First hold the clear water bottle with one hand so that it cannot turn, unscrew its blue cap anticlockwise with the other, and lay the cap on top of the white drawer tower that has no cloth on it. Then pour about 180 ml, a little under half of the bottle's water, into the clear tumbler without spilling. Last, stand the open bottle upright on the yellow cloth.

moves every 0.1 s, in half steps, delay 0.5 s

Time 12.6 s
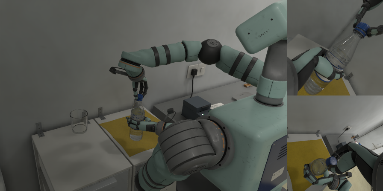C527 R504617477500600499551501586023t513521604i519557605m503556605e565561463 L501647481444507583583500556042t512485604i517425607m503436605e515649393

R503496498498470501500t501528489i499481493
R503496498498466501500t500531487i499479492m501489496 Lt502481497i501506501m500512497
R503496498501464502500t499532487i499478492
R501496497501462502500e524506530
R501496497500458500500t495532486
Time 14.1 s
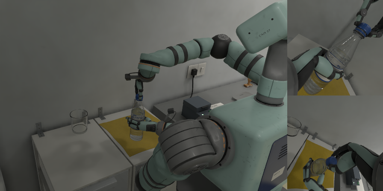C527 R504617477500600499484501599022t507522603i520556605m504558606e578560477 L501647481444507583583500556042t511484604i518423607m503436606e515649393

R504498499500422500500t505518495i499488497m501491497e557532547
R505498497500414500500t503517495i498489496m501492497
R505496497498416501500t502514496i498491497m501493498
R503496498498428501500
R501496497498444501500t501511498i499493499m500495499
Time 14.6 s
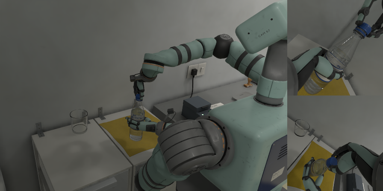C527 R504617477500600499455500589023t509521604i519557605m503557605e584561483 L501647481444506583583500556042t512484604i518423607m503436606e515649393

R501496497498466501500t500504500i500497500m500498500
Rt499500500i501500500m500501500
R501496497500516500500t500499500i501501500
R501496497500544500500t500499499i500502499m500502499
R501496497501566497500t500498500i500502500m500502500
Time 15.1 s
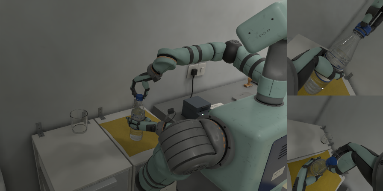C527 R504617477500600499408500539025t511520604i518557605m504557605e596569492 L502647481444506583583500556042t512484604i517423607m503436606e515649393

R501496497501582497500t501495500i500505500m500505500e449472466
R501496497502588499500t501496500i500505500m500505500
R501498497502590499500t502497500i499503500 Lt505481497
R501496497502590499500t502499500
R502496499502590499500t501500500m500499500
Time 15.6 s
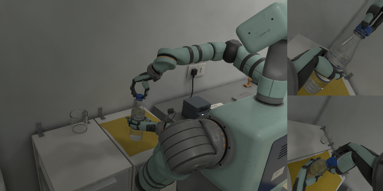C527 R504617477500600499425501566030t510518604i518560605m504561605e593566489 L502647481444506583583500556042t511484604i518423607m503436606e515649393

R502496499502590499500e437502441
R502496499502586499500t500503500i500498500m500497500
R503496498502572499500t500505500i500495500m500495500
R503496498502556499500m500495500
R503496498502536499500t500504500i500495500m500495500
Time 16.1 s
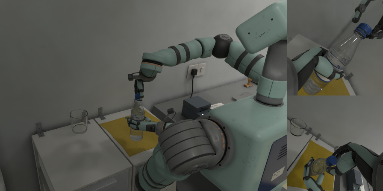C527 R504617477500600498501502600038t512514604i518564605m504565605e577559476 L501647481444507583583500556042t513485604i518423607m503437606e515649393

R503498498500516500500t500503500i500498500m500495500
R503498498500486500500t500498500i500501500m500495500 Lt502480496i499507501
R503498498500456500500i500501500m500495500
R504496499501432502500m500497500e539498553
R504496499499418503500t501506499i500495499m500499499
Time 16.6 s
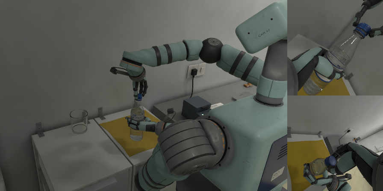C527 R504617477500600499551501586029t512518604i518560605m504559605e565561463 L501647481444507583583500556042t513485604i518423607m503437606e515649393

R503496498498412501500t501513498i500491498m500498498
R502496496498410501500t502518496i500488497m500497498
R502496496498412501500t501511498i500491498 L503496498498500501500t500481496i501508501m501510497
R502496496499412503500t501511498i500489498
R502498496499412503500m500498500e561538549 L502496499
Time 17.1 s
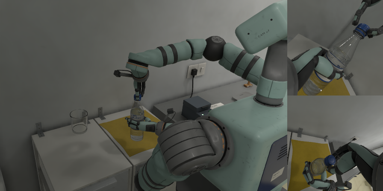C527 R504617477500600499508501600027t512517604i518561605m504554605e573560473 L501647481444507583583499556042t513484604i516422607m503437606e515650393

R502498496498414501500t502512497i499488497m500497500 Lt498482497i502508501
R502496499498426501500t502513497i499487497
R501498497501442502500t502510498i499490498
R501496497500464500500t500503499i500497499m500500499
Rt500499500i501501500m500501500
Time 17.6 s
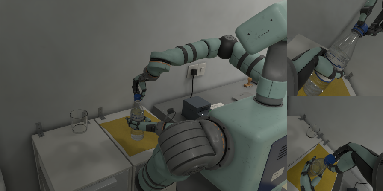C527 R504617477500600499424501565020t512523604i518559605m504552604e590564488 L501647481444507583583499556041t515484604i516423607m503437606e515650393

R501496494500518500500t500499500i501502500m500502500 Lt497481496m500511496
R501496494500544500500t500499500i501502500m500503500
R499496496500568500500t500498500i500502500m500503500
R498496497500584500500t501494500i500505500m500508500e449478466
R498496497502590499500t501494500m500509500
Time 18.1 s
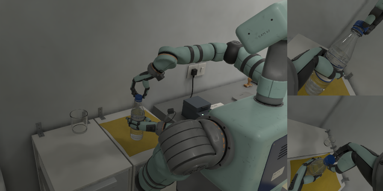C527 R504616477500600499406501535022t512521604i518560605m503552604e597569492 L501647481444506583583499556041t514484604i516424607m503436606e515650393

R499496498502592499500t501495500i500502500m501509500 Lt500482497
R502496499502592499500t501498500i500499500m501507500
R502496499502590499500 Lt503482497
R502494499502590499500m500499500
R503494498502588499500t500503500e438506438
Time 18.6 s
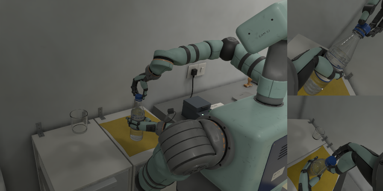C527 R504617477500600498443502582034t512516604i518565606m503561605e587563485 L501647481444507583583500556041t511484604i517424607m503436606e515649393

R503496498504574499500t500505500m499495500
R503496498503558501500m500495500 Lt504481497
R503496498502538499500t500504500m500495500
R503496498502516499500t500504500m500495500
R503496498501484502500m500495500
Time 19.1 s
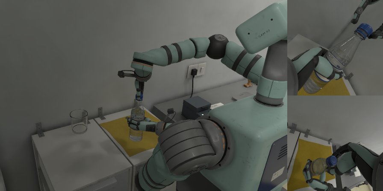C527 R504616477500600498531502595037t513515604i518564606m504566605e570560470 L501647481444507583583500556041t510484604i518424607m503436606e515649393

R504498499501456502500t500503500m500495500
R504498499500432500500t500503500m500495500e541498552
R503496498498418501500t500503500m500501500
R503496498498412501500t500504500m500502500
R502496496500412500500m500502500
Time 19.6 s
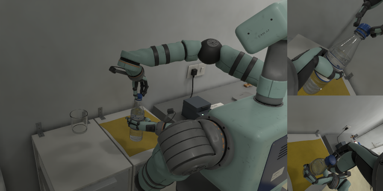C527 R504616477500600499548501588028t513521604i518564606m504559605e566560464 L501647481444507583583500556041t511484604i518424607m503436606e515649393

R502496496499412503500t500499500
R502496496498412501500t500504498i500495499m500497499e559530554
R503498498498412501500t500509497i500491499m500496499
R502498499499414503500m500496499
R501498497499426503500t501508498i500492499 Lt499482496m501511497
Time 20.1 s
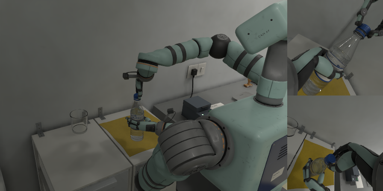C527 R504616477501600499474501597024t513525604i518565606m503558605e580560479 L501647481444507583583500556041t513484604i517424607m502437606e515650393

R502496496498444501500t501509498
R501492494500468500500i500492498
R499490496500490500500t502510497m500497499
R499488496t502512496i500491498 Lt497483496
R501486497t503514495i499490498m500496499
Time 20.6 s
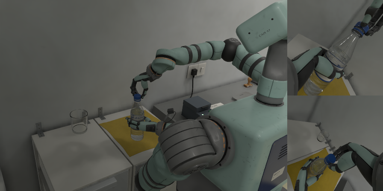C527 R504616477500600500412500548021t512526604i518563605m503556605e595567491 L501647481444507583583499556041t514484604i517423607m503436606e515649393

R501486497
Rt503514495i500489498
Ri500489498
hold
Rt502510497i500491499m501497499
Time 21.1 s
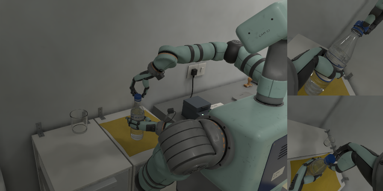C527 R504615477500600499406500535020t512526604i518563605m503555605e597568492 L501647481445506583583499556041t515483604i517423607m503437606e515649393

Rt501504500i500497500m500499500 Lt495483497
Rt500499500i500501500m500501500
Rt500499500m500501500
Rt500499499i500502499m500502499
Rt500499499i500503499m500502499
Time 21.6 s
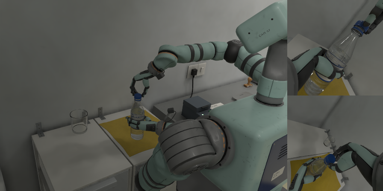C527 R504615477500600499406501535020t512526604i518563605m503555605e597568492 L501647481445507583583499556041t515483604i517423607m503437606e515649393

Rt501493500i500506500m500507500
Rt501485500i500511500m500514500 Lt500482497
Rt501486501i500508501m501516500 Lt503482497
Ri500503500m501509500 Lt505482497
Ri500498500m501502500
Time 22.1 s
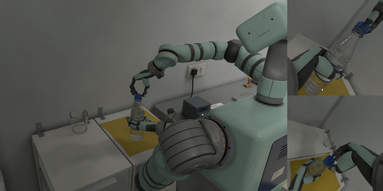C527 R504614477500600499406500535026t512523604i518566605m503558605e597567492 L501647481445507583583499556041t511484604i517423607m503436606e515649393

Ri500496500m500498500
Ri500497500
R501486497
R502474496
R502468496 Lt504481497
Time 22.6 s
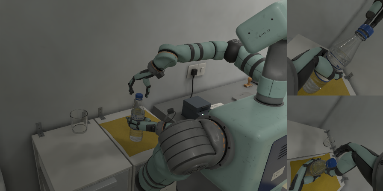C527 R504614477500600499407500536052t513508605i518574605m504573605e597567492 L501647482444507583583500556041t510484604i518424607m503436606e515649393

R501472497500504500500
R502482499500530500500
R502492499500556500500e475480483
R501496497500566500500e463480476
R499498496502570499500
